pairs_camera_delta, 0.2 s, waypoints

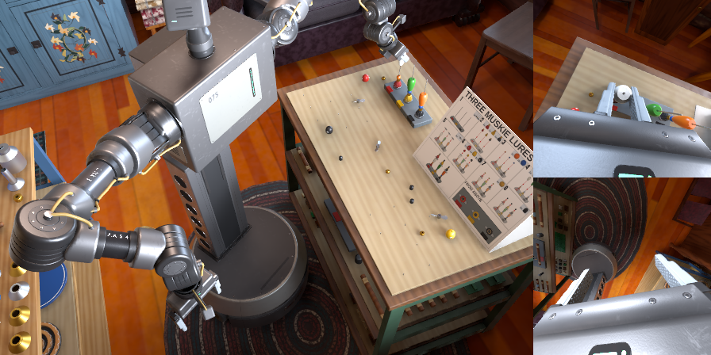R -165 320 1176, 9 60 80, -64 65 -41, 110. L 497 -444 1746, 61 21 76, 47 68 -56, 25. Base. Camera 1355, -9 -60 -80

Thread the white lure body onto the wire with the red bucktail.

R: position x=+0 y=+0 z=+0 | L: position x=+3 y=+23 z=+31 rotation rx=+0.0 ry=+0.1 rz=+0.0 grip=-4
